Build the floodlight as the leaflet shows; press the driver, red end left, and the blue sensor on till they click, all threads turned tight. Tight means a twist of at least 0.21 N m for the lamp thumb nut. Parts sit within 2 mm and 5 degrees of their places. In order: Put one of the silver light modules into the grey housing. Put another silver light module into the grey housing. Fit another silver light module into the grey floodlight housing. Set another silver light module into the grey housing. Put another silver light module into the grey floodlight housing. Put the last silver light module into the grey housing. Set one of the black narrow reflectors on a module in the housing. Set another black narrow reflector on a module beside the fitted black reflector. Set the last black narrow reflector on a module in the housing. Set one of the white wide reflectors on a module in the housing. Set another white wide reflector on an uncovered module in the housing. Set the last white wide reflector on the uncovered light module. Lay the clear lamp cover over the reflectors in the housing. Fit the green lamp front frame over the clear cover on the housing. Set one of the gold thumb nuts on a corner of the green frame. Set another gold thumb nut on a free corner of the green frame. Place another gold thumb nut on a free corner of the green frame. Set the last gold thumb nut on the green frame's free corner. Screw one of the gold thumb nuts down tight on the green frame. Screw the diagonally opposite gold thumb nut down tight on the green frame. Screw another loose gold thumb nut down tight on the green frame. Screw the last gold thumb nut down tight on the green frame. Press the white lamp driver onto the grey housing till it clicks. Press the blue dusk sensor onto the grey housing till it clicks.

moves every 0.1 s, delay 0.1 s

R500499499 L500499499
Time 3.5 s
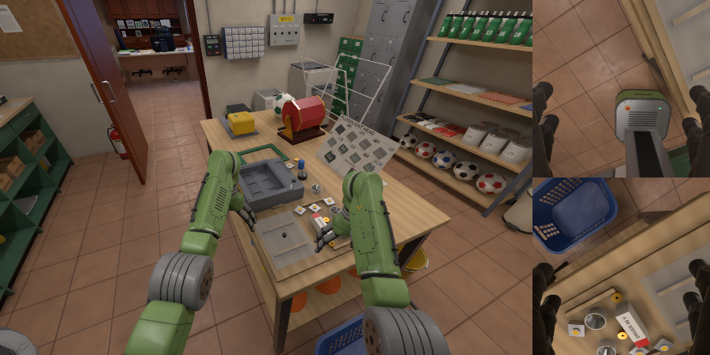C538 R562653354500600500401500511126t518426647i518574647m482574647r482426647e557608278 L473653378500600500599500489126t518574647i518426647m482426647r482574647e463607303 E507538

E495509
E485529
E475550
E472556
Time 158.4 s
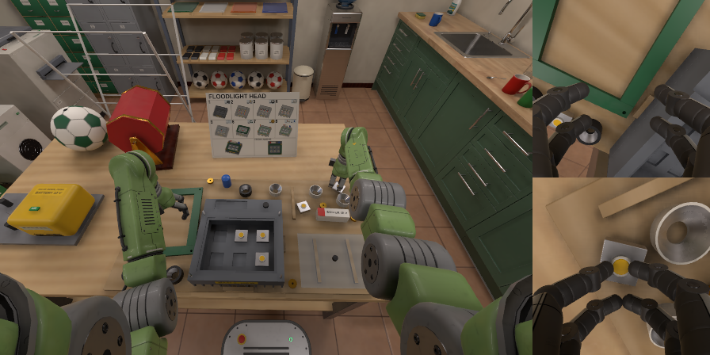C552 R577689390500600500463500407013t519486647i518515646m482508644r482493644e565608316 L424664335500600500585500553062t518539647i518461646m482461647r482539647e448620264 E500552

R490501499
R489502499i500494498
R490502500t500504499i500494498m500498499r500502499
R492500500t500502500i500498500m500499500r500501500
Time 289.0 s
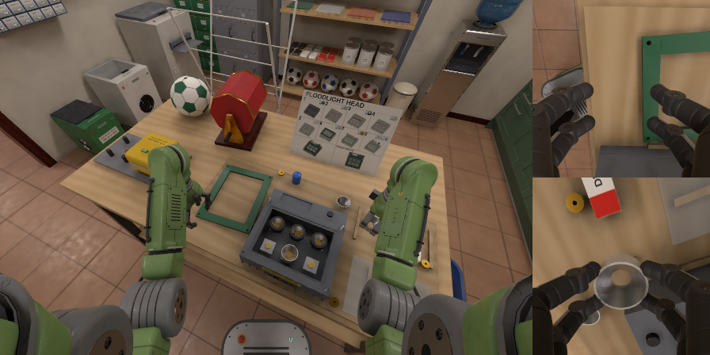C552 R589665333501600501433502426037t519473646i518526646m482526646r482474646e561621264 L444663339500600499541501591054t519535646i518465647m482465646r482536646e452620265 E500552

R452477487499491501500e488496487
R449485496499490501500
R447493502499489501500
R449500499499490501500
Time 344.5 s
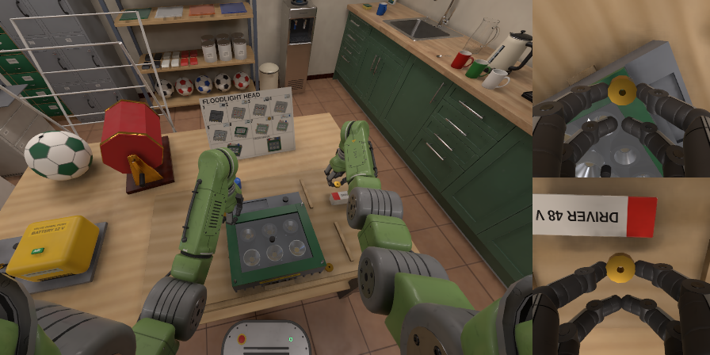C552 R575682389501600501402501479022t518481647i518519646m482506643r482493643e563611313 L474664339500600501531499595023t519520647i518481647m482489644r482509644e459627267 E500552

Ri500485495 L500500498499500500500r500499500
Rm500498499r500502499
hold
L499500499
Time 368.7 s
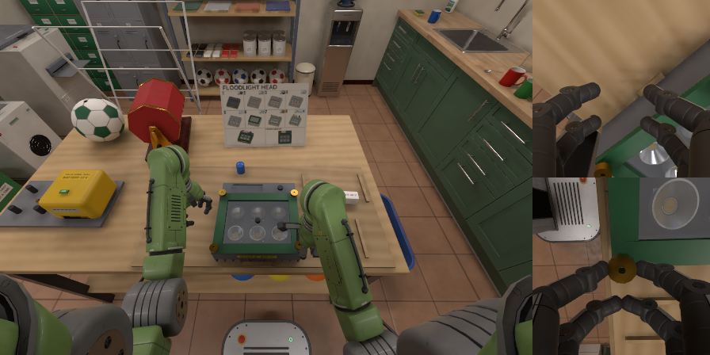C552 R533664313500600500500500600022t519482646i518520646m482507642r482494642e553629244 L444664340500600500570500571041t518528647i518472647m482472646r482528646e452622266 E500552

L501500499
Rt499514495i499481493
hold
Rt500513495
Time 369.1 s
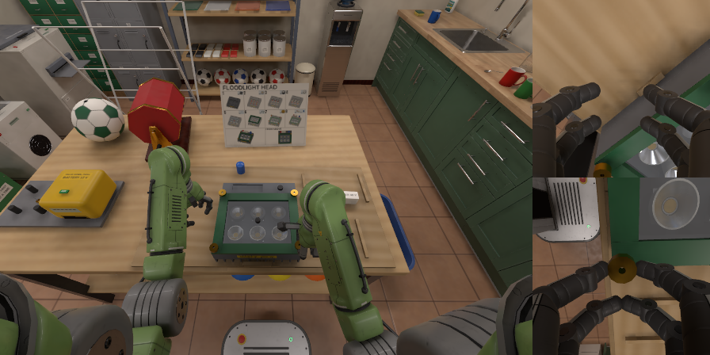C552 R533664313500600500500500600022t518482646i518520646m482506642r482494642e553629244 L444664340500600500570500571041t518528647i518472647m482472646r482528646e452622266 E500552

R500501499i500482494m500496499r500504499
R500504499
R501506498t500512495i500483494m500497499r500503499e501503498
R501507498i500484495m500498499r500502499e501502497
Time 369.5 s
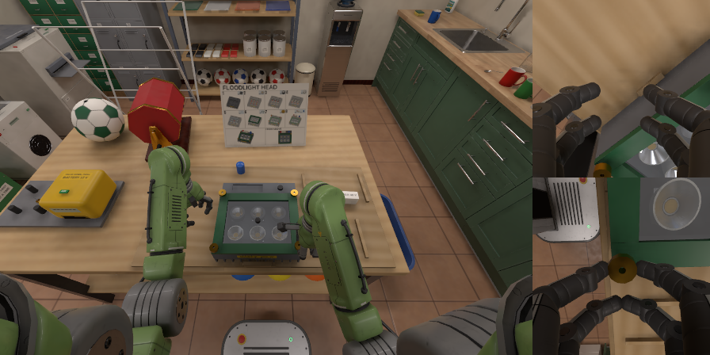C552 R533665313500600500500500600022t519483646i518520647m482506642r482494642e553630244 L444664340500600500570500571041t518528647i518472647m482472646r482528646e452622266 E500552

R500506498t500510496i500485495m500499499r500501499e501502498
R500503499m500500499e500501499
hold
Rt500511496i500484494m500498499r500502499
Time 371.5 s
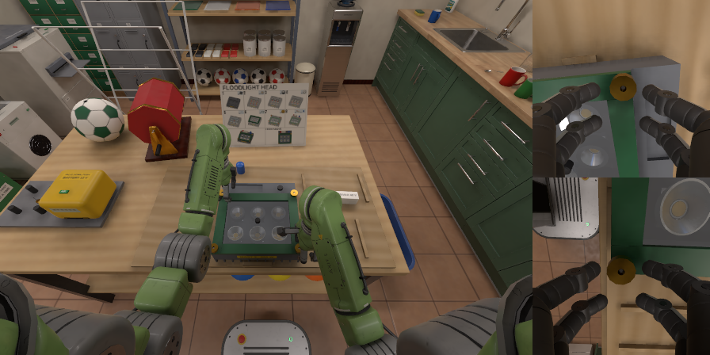C552 R533669313500600500493500600039t519473647i518528647m482523645r482478645e553629242 L466667364500600499512501599040t518527646i518472647m482473646r482528646e459623290 E500552

R496500508501440501500 L500506503501468500500t500495499i500510497m500508498r500491498
R494499506501439500500 L498500506501453500500t500499500i500503499m500502500r500498500
R493499505501439500500m500501500r500499500 L497499507500448500500t500494499i500508498m500508498r500492498
R491499503500439500500 L496499507500447500500t500501501i500496501m500497501r500504501
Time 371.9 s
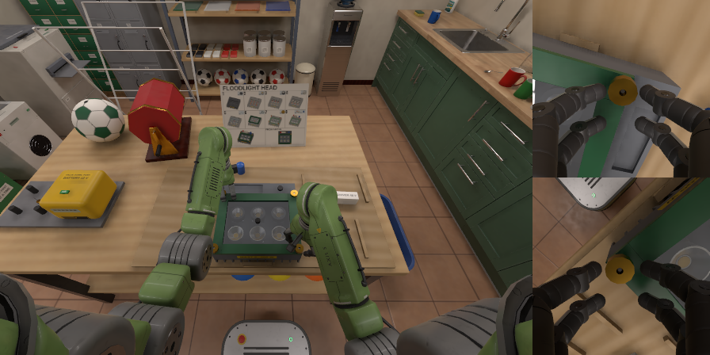C552 R531670317500600500416500554036t519474647i518526647m482525646r482475646e553626245 L467670366500600500464500593031t518525646i518478645m482477646r482523646e459626291 E500552

R491499501500440500500e499494504 L495499505501447500500r500504501
R491499499500439500500e499500503 L493499504501447500500e499505503
R490499496500439500500 L492499502500447500500i500498501
R491499495501440500500e500500499 L492498501500447499500e498499504
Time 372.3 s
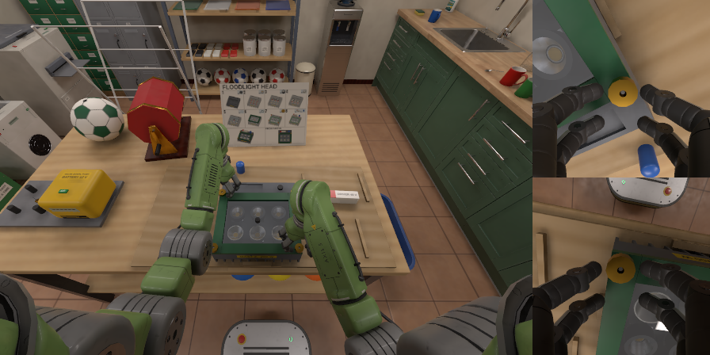C552 R527668317500600499405500469036t519474647i518526647m482526646r482474646e552622246 L464669369500600500409500542035t518525647i518475646m482475646r482526646e458626294 E500552

R493500492500440500500 L492500500500447500500
R495500491500440500500e501504497 L492500498500448500500e498500502
R496499491500439501500 L492499497500448500500
R498499490500439501500 L493499495500447500500
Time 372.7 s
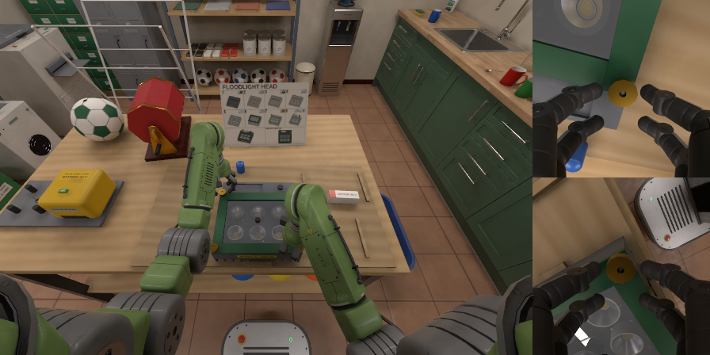C552 R525668315500600500463500407036t519474647i518526647m482526646r482474646e553621245 L461669369500600500406500467036t518526647i518474647m482474646r482526646e457626295 E500552

R500499489500439500500 L494499494500447500500
R502500489500439500500 L496500494500459500500
R504501491500440500500 L498500496500479500500
R505501493501453500500
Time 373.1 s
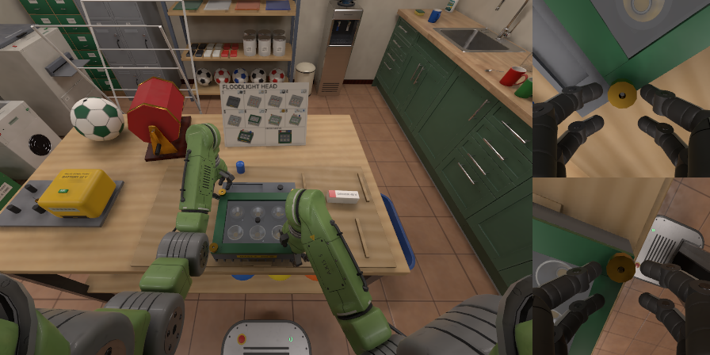C552 R525668311500600499549500413036t519474647i518526647m482526646r482474646e554618241 L459669367500600500445500417036t518526647i518474647m482474646r482526646e456629294 E500552

R503500496501475500500e502496495 Le500505502
R501499498500493500500
R500499500
hold
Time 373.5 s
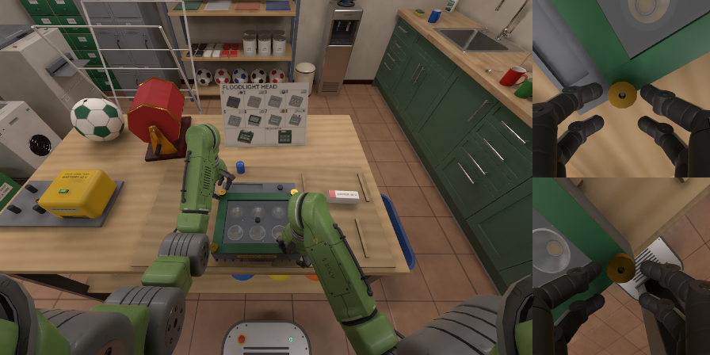C552 R526669310500600500574500433036t519474647i518526647m482526646r482474646e555616239 L459669367500600500447500416036t518526647i518474647m482474646r482526646e456631294 E500552

hold
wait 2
R500500498 L500498498
hold
hold
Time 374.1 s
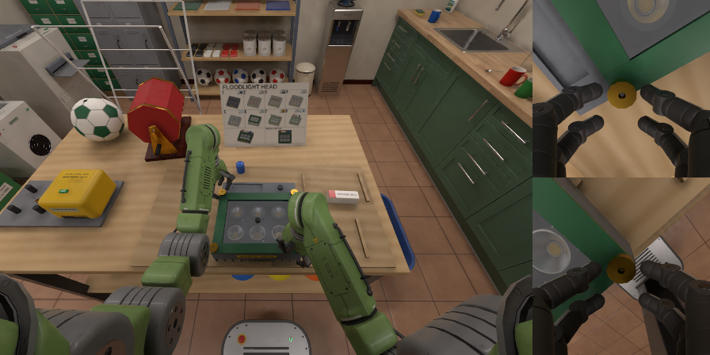C552 R526669310500600500574500433036t519474647i518526647m482526646r482474646e555616239 L459669367500600500446500416036t518526647i518474647m482474646r482526646e456631294 E500552

R500499499
hold
Rt500503500i500497500m500498500r500502500 Lt500497500i500503500m500502500r500497500
Rt500505500i500494500m500492500r500508500e499504501 L499499499t500495500i500505500m500508500r500492500
Rt500505500m500494500r500509500 L498499500t500495500i500505500m500504500r500495500
Rt500505500i500494500m500495500r500505500 Lt500495500i500505500m500505500r500495500
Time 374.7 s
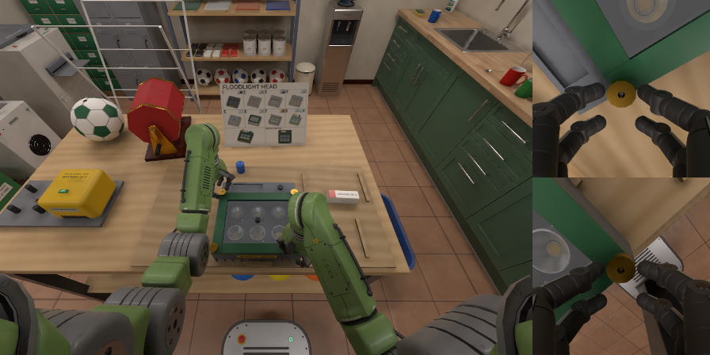C552 R526668310500600500574500433029t519478647i518523647m482522647r482479646e555616239 L458668367500600500446500416029t518522647i518477647m482479646r482521647e456630294 E500552

R500499499500504500500t500505500i500494500m500495500r500504500e499505502 L500499500500504500500t500495500i500505500m500505500r500495500
R498500502500524500500t500504498i500492497m500494498r500506498 L503499502500524500500t500495498i500507498m500507498r500493498
R496500505500545500500t500515493i500478490m500480491r500520491 L505499504501546500500t500484493i500523490m500521491r500479491
R497500507500556500500t500523489i500467483m500471484r500530484 L508499504501558500500t500476487i500536480m500531482r500469482
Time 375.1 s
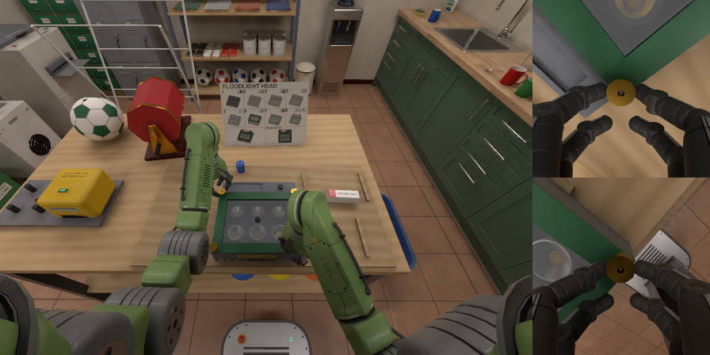C552 R525668310500600500557500418024t519480646i518520647m482515645r482486645e555618240 L459668368500600500429500430023t518519647i518480647m482485645r482514645e456629295 E500552

R498499508500558500500i500469485m500478488r500523488 L509499503500560500500t500478490i500533484m500522488r500477488
R500499508500559500500m500483492r500517492 L510499501500560500500i500531485m500515492r500484492
R502499508500559500500t500521492i500470486m500485493r500515493 L510498498501560500500t500480492i500530487m500514494r500486494
R504499507500559500500t500520492i500472487r500514493 L509498496501560500500t500481492i500529487m500513494
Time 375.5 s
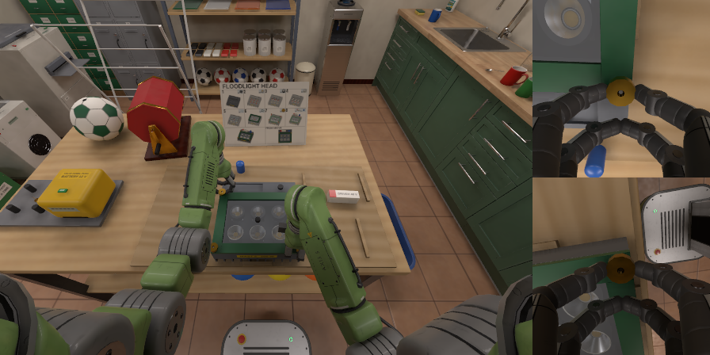C552 R525668313500600500487500401021t518482646i518519646m482506641r482495641e553624244 L462668369500600500400500498021t518518646i518481646m482495641r482505641e457627295 E500552

R506499506500559500500t500519492i500473488m500487493r500513493 L509499494500560500500i500527488m500512494r500488494
R507499505500559500500t500517493i500475489m500488494r500511494e498504506 L508499492500560500500t500483493i500526489m500511495r500490495
R508499503500559500500t500516493i500476490m500490495r500510495e499498503 L506499491500560500500t500484494i500524490m500509496r500491496e501495496
R509500501500558500500t500515494i500477491m500491496r500509496 L504499490500560500500t500485495i500523491m500508497r500492497
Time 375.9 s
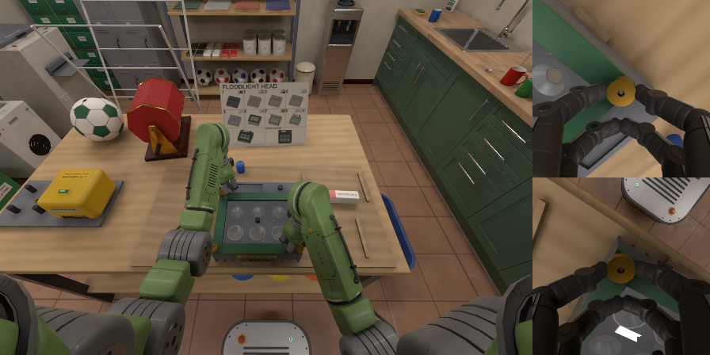C552 R527669317500600500411500454022t518481646i518519646m482506642r482495642e552629247 L466669367500600500443500582021t518518646i518481646m482494642r482505642e459626293 E500552

R509500500500558500500i500478491m500492496r500508496 L502499489500560500500t500486495i500521492m500507497r500493497
R509499498500559500500 L500499489500560500500i500520492m500506497r500494497
R509499496500559500500t500514495i500479492m500492497 L498499489500560500500t500487495i500518493m500504498r500496498
R508500494499559500500m500493497r500507497 L495499490501560500500t500488496i500516494m500503499r500497499
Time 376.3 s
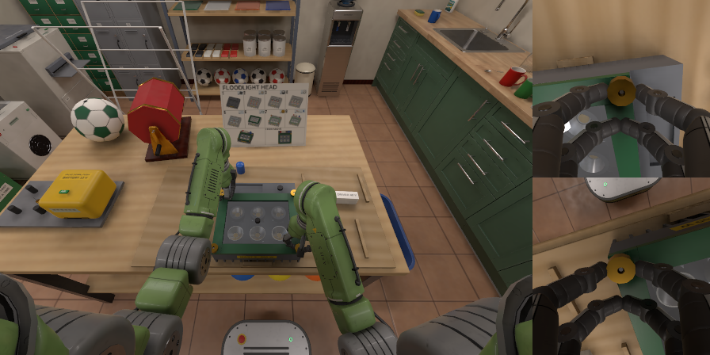C552 R531669317500600500407499536022t518481646i518519646m482506642r482495642e552632247 L466669363500600500526500597022t518519647i518481646m482494642r482506643e459625289 E500552

R507500492499559500500 L494500491500560500500t500489496m500502499r500498499
R505499491500558500500 L492499493500560501500i500515495
R503500490500558500500t500513495i500480492m500494497r500506497 L491499494500560500500t500489496i500514495m500502499r500499499
R501500490499559500500t500512496i499481493m500495498r500505498 L491499497500559500500m500501499
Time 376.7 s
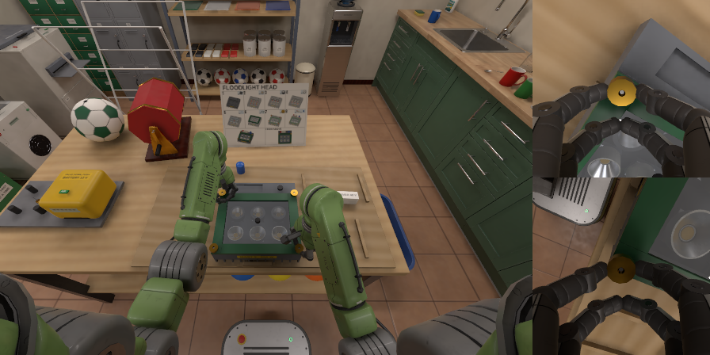C552 R533669314499600500466499594022t518481646i518519647m482507642r482495642e553635245 L464669361500600500591500543022t518519647i518481647m482493643r482506643e458622285 E500552

R500500490499555500500t500509497i500486495m500496498r500504498 L491500499500556500500t500492498i500510497m500501500
R499500493500535500500t500503499i500495499m500499500r500501500 L494500499500536500500t500497499i500504499r500499500
R499500497500514500500t500499500i500501500m500501500r500499500 L497499499500514500500t500501500i500499500m500499500r500500501
Rm500501500r500499500 Lt500501500m500499500r500501500
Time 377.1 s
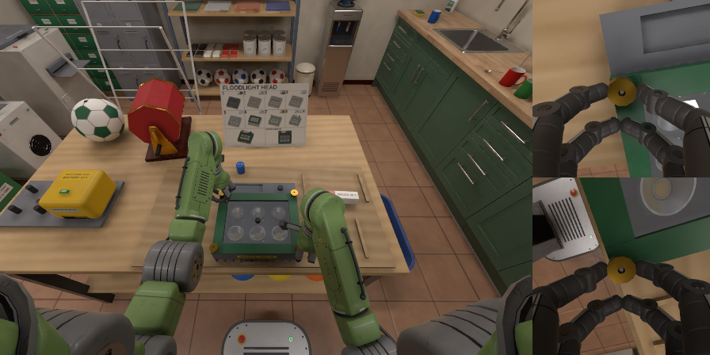C552 R533669312500600500528500596024t518481647i518520647m482507643r482494643e554635243 L461669360500600500598500480023t518520647i518480647m482493643r482507643e456619284 E500552

Rt500498500i500501500m500502500r500498500 Lt500502500i500498500m500498500r500502500
Rt500498500i500502500m500502500r500498500 L500500499t500502500i500498500m500497500r500503500
R500499499t500494500i500505500m500508501r500492501 Lt500505499i500495500m500491501r500509501
Rm500512503r500487503 Lm500488502r500513502
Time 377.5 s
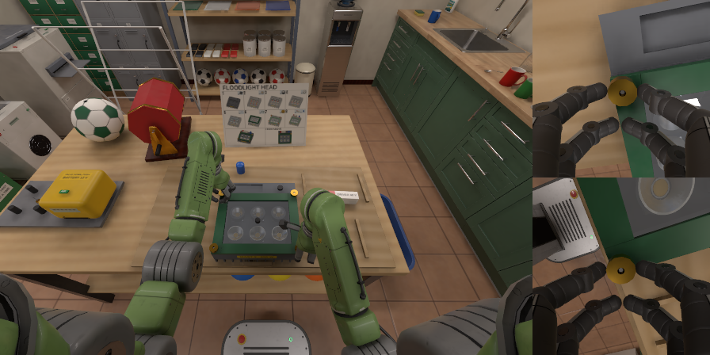C552 R533670312499600500529500596029t518478647i518522647m482510643r482492643e553635243 L461670360500600500598500480029t518523647i518478647m482490643r482509643e456619284 E500552

Rt500498500i500502500m500512503r500487503 Lt500502500i500498500m500489503r500512503
Rm500509502r500490502 Lm500492502r500509502
R500499500500496500500r500494501 L501499499501496500500t500499500
R501499503500475500500e500500502 L504499499500476500500m500497501e502500500
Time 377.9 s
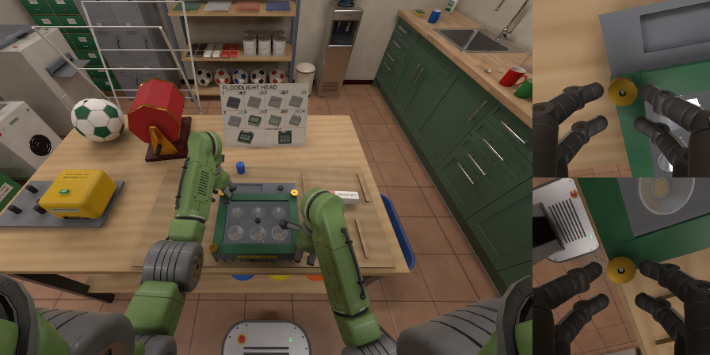C552 R533669312499600500528500596035t518475647i518526647m482523646r482478646e553635243 L461670360500600500598500481035t518526647i518475647m482478646r482523646e456619284 E500552

R501499506501453500500m500502501 L508499499500453500500
R499499508501441500500 L509498501500441500500r500501501
R497499509500439500500r500499500 L509499502500439500500
R495499508500439499500 L508499504500439500500r500501500
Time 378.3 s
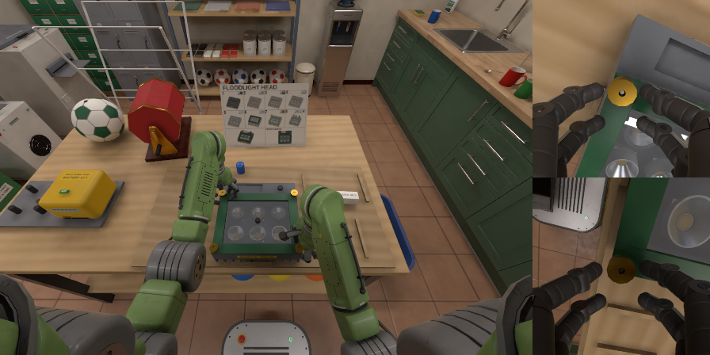C552 R533669315499600500462500593035t518475647i518525647m482525647r482476646e553633244 L464669361500600500589500545034t518525647i518475647m482476647r482525647e457621285 E500552

R494500506500439500500 L507500506500439500500
R492499504501438500500 L504499508500438500500
R491499502501439500500 L502499508500438500500
R490499500500439500500 L500499508500439500500
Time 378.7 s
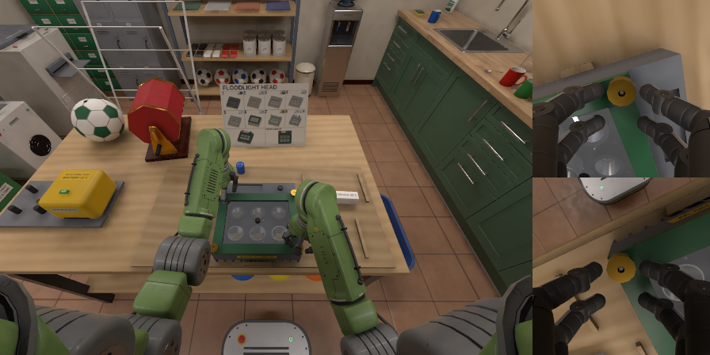C552 R530669317500600500404500529035t518475647i518525647m482525647r482475646e552629246 L466669364500600500521500598034t518525647i518475647m482476647r482525646e459623288 E500552

R490500498500439500500 L499499508500439500500
R491500495500439501500 L496499508500439500500
R492499494500439501500 L494499507501439500500
R493499492500439500500e501495496 L493499505501438500500
